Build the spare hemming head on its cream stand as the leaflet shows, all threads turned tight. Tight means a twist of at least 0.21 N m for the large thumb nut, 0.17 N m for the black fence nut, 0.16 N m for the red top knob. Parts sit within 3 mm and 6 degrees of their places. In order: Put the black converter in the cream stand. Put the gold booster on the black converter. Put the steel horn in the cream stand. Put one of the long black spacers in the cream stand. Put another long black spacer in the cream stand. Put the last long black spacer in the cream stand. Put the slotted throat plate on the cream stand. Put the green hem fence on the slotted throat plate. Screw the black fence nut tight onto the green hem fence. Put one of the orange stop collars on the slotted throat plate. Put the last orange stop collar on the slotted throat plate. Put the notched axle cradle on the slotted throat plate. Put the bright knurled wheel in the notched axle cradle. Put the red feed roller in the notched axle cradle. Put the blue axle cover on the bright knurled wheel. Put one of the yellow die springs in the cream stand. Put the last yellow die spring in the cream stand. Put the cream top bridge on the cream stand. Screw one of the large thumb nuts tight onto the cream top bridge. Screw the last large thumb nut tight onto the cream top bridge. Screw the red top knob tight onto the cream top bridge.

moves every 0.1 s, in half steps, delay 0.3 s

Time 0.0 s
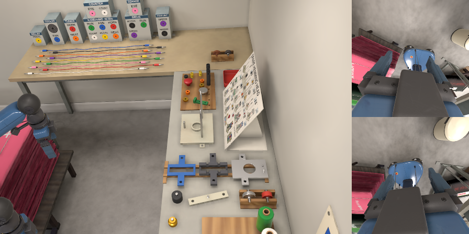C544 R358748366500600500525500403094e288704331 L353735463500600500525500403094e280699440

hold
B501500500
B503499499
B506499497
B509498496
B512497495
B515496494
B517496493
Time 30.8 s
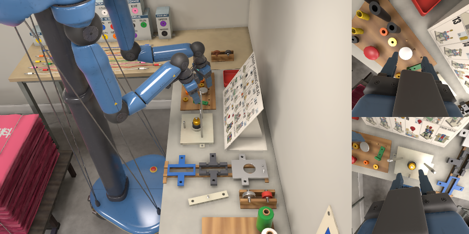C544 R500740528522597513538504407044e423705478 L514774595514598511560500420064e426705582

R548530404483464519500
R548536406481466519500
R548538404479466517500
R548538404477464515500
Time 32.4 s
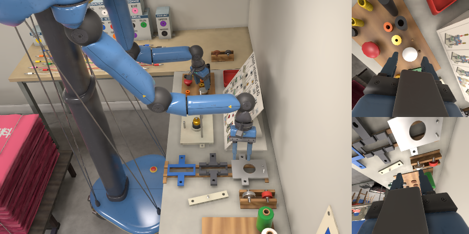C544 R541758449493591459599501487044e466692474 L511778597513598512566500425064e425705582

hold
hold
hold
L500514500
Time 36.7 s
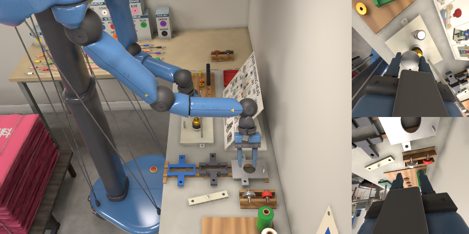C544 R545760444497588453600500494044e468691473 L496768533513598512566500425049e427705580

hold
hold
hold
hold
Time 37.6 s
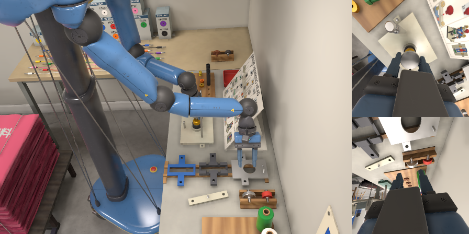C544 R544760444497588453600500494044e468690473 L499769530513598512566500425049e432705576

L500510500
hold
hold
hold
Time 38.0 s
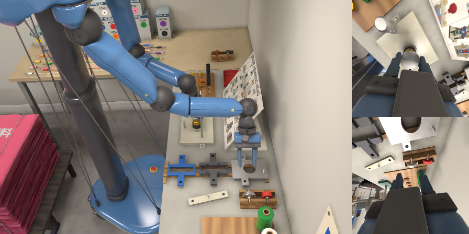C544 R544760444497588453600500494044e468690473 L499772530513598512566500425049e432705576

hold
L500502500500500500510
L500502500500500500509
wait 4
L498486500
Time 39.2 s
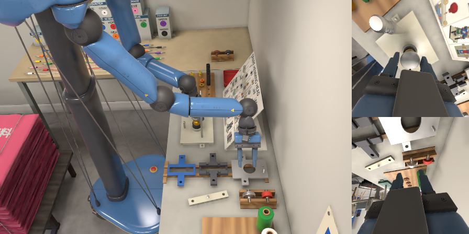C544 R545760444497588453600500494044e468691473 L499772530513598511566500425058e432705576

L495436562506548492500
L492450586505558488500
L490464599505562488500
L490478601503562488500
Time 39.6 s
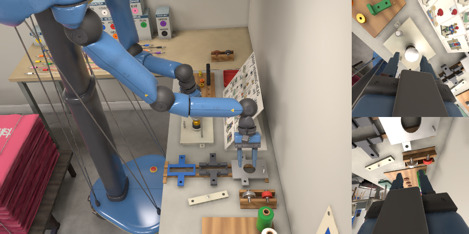C544 R544760444497588453600500494044e468690473 L498757533517598511555500416058e428705579

L494486598501560486500
L498492594501558486500
L506498586501556488500
L513502579500554490500
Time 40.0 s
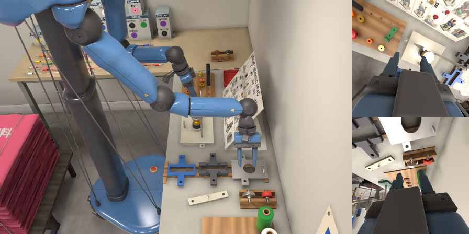C544 R544760444497588453600500494044e468690473 L496749553529596503513499401058e411704590

L519508577498552490500
L527514577495552488500
L535520577495554488500
L543526578496558490500
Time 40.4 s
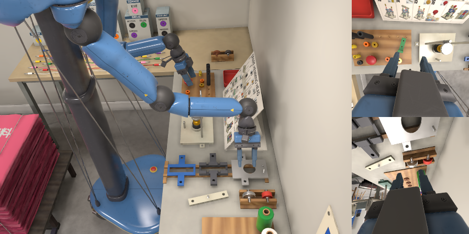C544 R544760444497588453600500494044e468690473 L497748572535593488470499405058e397701584

L548530582494560490500
L550530582492560490500
L549532578492560492500
L549532578492558494500
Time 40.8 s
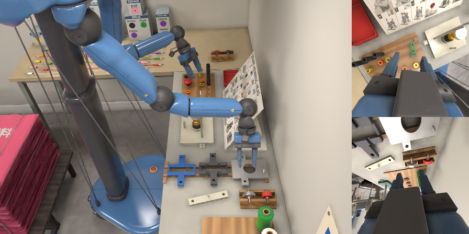C544 R544760444497588453600500494044e468691473 L505752589534589469434499425058e411704576

L541526570492550496500
L528520553494538498500
L515512529496524498500
L505504512
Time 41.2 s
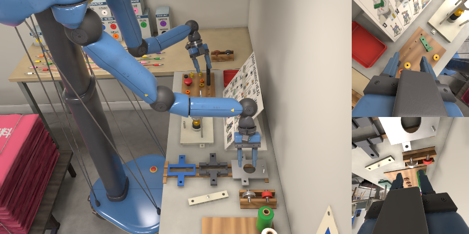C544 R544760444497588453600500494044e468691473 L516760606521584450408500461058e438704591

L500500502502502500500
hold
hold
L500522498500500500478
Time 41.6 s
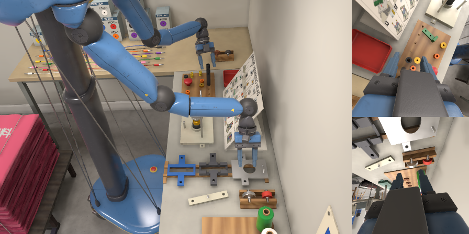C544 R545760444497588453600500494044e468691473 L520763615512582443402500480058e450700601

L500542498
L500550500
L500552500
L500546500
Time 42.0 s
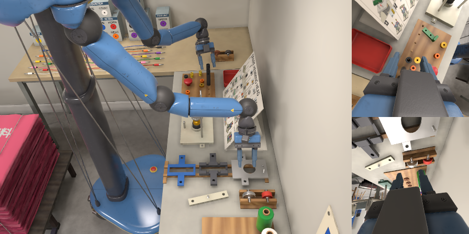C544 R544760444497588453600500494044e468690473 L520764614511582444402500480058e450700601

L498536500
L500520502
hold
hold
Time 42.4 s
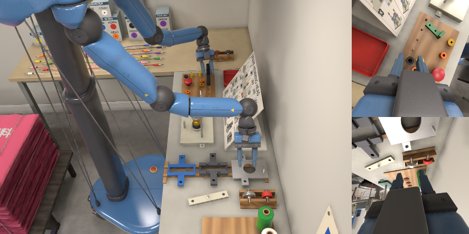C544 R545760444497588453600500494044e468690473 L520775614511582444402500480036e454698603

L498498498
hold
hold
L500500500500500500474
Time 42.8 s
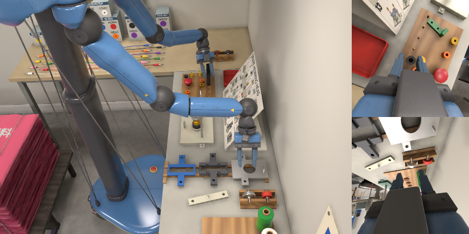C544 R544760444497588453600500494044e468690473 L520778614511582444402500480036e455698604

hold
hold
hold
hold
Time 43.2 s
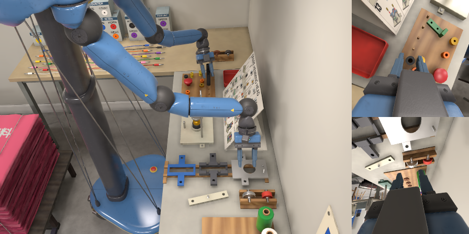C544 R544760444497588453600500494044e468690473 L520778614511582444402500480035e454698604

hold
L500496500
L498482498
L496466492500498500500
L489462478
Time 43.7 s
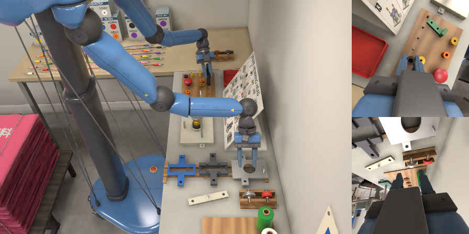C544 R544760444497588453600500494044e468690473 L520778614511582444402500480020e454698604

L480462463500498500500
L471454443498496500500
L463446426498494500500
L458444418500494500500
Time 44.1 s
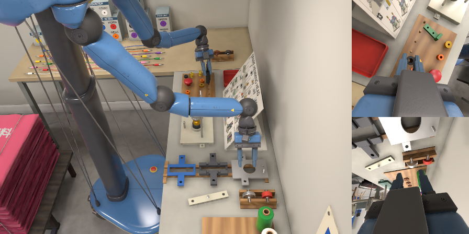C544 R545760444497588453600500494044e468690473 L519771611512582444402500479020e450700600

L458442418498494500500
L458440418498494500500
L458440416498494500500
L460442414498494500500
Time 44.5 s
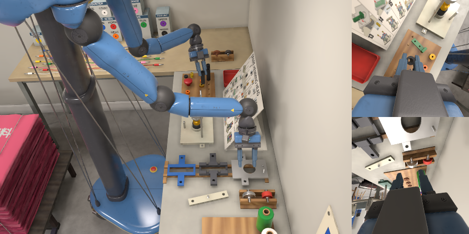C544 R544760444497588453600500494044e468690473 L511760595514583446403500475020e435705588

L464444413498494500500
L472448409498494500500
L480452405498494500500
L490458400498492500500
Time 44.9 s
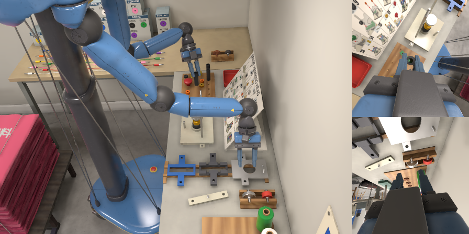C544 R544760444497588453600500494044e468690473 L502747577517583446405500470020e419705580

L498462398498492500500
L507468396498492498500
L515474393498494498500
L519476393498494500500
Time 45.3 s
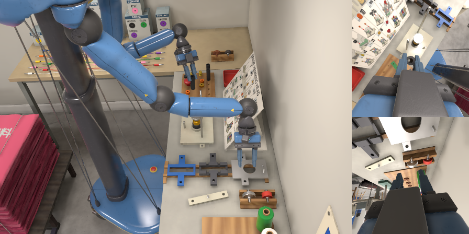C544 R544760444497588453600500494044e468690473 L498737555520583447406500465020e408704580

L521478393498492500500
L521478395498492500500
L520480401500494500500
L517488423500496500500
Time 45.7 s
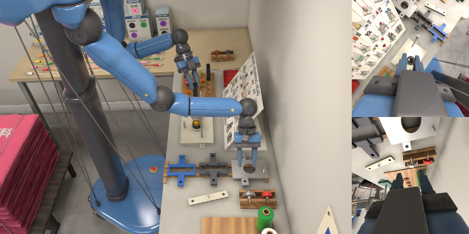C544 R544760444497588453600500494044e468690473 L501731532523582448409500460020e412704585

L512496449
L505498476498498498500
hold
L500500500500500500500
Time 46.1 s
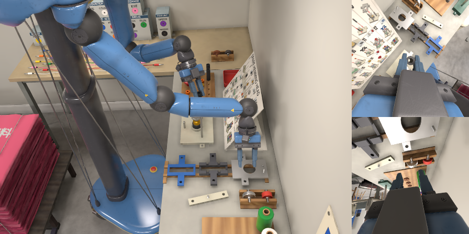C544 R545760444497588453600500494044e468690473 L504728514525582449410500456020e424705583

hold
hold
L500508500
L500516500
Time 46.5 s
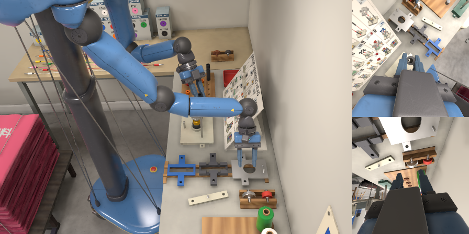C544 R544760444497588453600500494044e468690473 L505728512526582449411500455020e425705582

L500522502
L498524502
L498522500
L500524500
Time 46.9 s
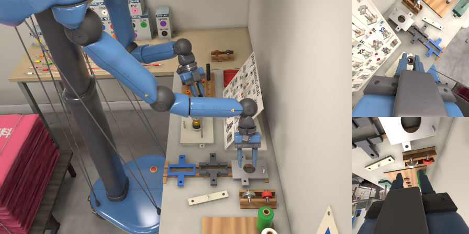C544 R544760444497588453600500494044e468690473 L505730512526582449411500455020e425705582

L500528500
L500532500
L500544500
L500556500
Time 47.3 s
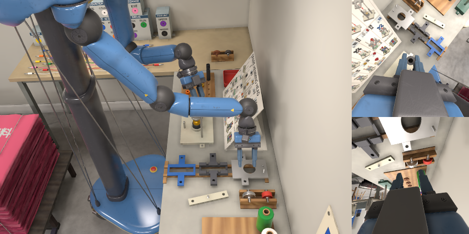C544 R544760444497588453600500494044e468690473 L505736512525582449411500455020e424705583

L498560500
L498562500
L500562500
L500562502
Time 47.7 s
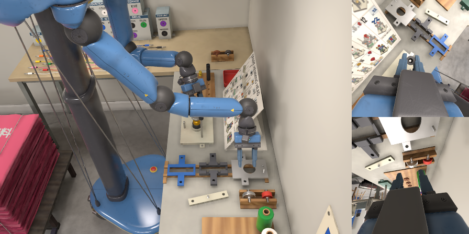C544 R544760444497588453600500494044e468690473 L505747512526582449411500455020e422705584

L500560502
L500560500
L500560500
L500558500
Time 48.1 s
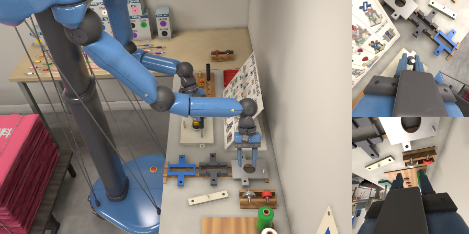C544 R544760444497588453600500494044e468690473 L505761512525582449410500455020e422705584

L500544500
L498528500
L498512502
L500502500
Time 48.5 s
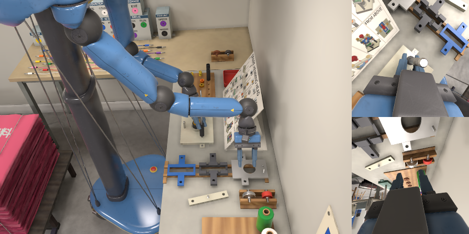C544 R544760444497588453600500494044e468691473 L505774512526582449411500455020e424705583

hold
hold
L500502500500500500516
hold
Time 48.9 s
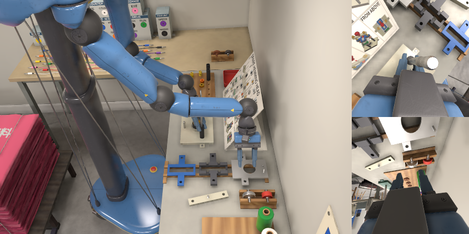C544 R544760444497588453600500494044e468690473 L505776512526582449411500455020e424705582

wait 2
L500500500
hold
L496488506
L491470518
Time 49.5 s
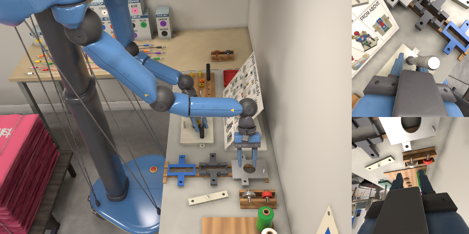C544 R544760444497588453600500494044e468691473 L505776512526582449411500455036e424705582

L489454525500496500500
L491448520500492500500
L485452533498484500500
L475462559498472498500
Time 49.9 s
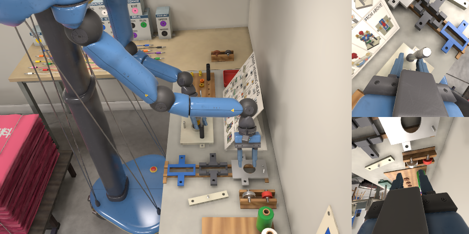C544 R545760444497588453600500494044e468690473 L503772515526582449411500455036e422705584

L466476582498462498500
L462488594498456498500
L458496600498456498500
L456500602500456498500
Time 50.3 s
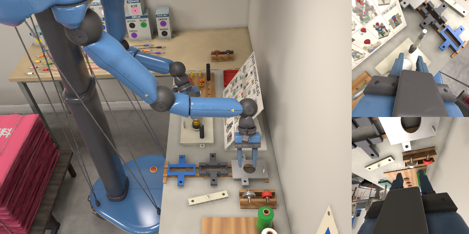C544 R545760444497588453600500494044e468690473 L499762525534581453419500441036e412704589

L458502602500456498500
L462502602500456498500
L473502605500452498500
L485502609500450498500
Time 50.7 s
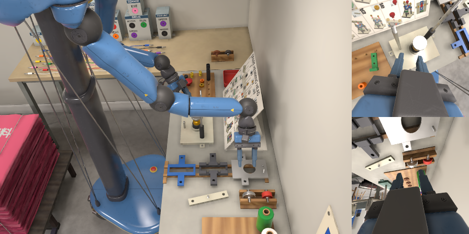C544 R544760444497588453600500494044e468690473 L490761547549580466443500418036e392698597

L503502612500450498500
L521502611500448498500
L541502606502450498500
L556502600502452498500
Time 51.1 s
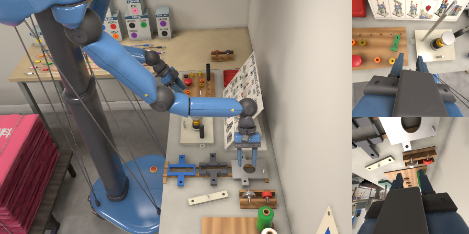C544 R544760444497588453600500494044e468690473 L485762570559580485475500403036e376691591

L566502597502454498500
L570502593502456498500
L570502591502456498500
L570500591502456498500
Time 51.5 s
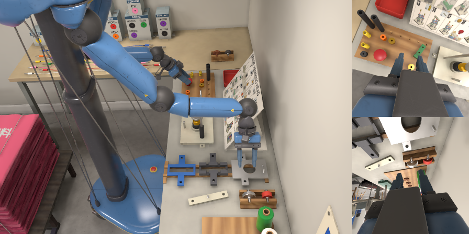C544 R544760444497588453600500494044e468691473 L494762592562578507512500401036e380693575

L570500589502456498500
L568500585502456500500
L559500575502462500500
L547498558502470500500
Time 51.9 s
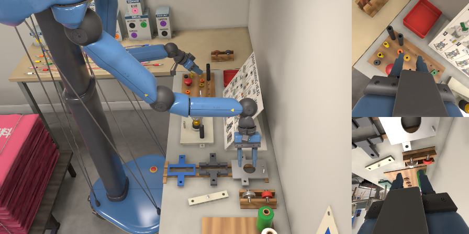C544 R544760444497588453600500494044e468691473 L509762612557577527544500410036e397701575

L528498537500482500500
L511498514500492500500
hold
hold
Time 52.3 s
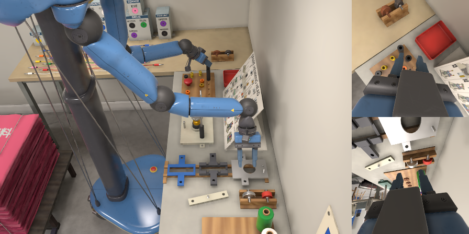C544 R545760444497588453600500494044e468691473 L521762626548577542565500424036e415705579

hold
L500522500
L502544502
L502550502
